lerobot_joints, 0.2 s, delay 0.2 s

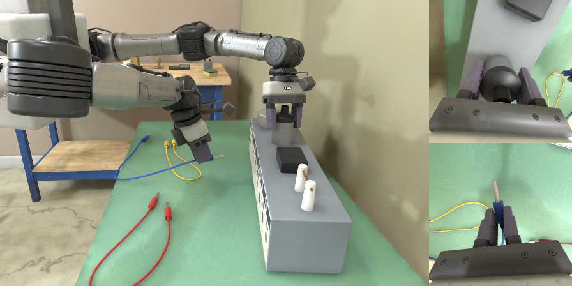R joints 99 35 -109 116 75 -62 54, 498 -88 911, 28 18 -94, 54 -84 0, 14. L joints 97 1 -99 42 109 -76 -32, 694 -24 989, 8 -25 -97, -95 -32 0, 52. Torso joints 260. Base. Camera 660 -810 1253, -16 91 -39, 98 18 1
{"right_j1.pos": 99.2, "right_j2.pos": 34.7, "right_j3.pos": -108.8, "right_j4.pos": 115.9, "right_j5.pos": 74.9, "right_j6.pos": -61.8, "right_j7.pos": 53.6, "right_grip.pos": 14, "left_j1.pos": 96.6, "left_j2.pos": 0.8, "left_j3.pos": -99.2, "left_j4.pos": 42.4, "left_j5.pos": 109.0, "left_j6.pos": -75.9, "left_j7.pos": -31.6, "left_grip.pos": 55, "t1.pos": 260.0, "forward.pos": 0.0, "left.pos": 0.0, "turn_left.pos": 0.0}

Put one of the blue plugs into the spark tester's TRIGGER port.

{"right_j1.pos": 98.5, "right_j2.pos": 35.9, "right_j3.pos": -111.2, "right_j4.pos": 107.2, "right_j5.pos": 73.7, "right_j6.pos": -62.0, "right_j7.pos": 62.3, "right_grip.pos": 0, "left_j1.pos": 97.0, "left_j2.pos": 1.2, "left_j3.pos": -100.3, "left_j4.pos": 43.6, "left_j5.pos": 109.9, "left_j6.pos": -75.3, "left_j7.pos": -31.0, "left_grip.pos": 45, "t1.pos": 260.5, "forward.pos": 0.1, "left.pos": 0.0, "turn_left.pos": 0.0}
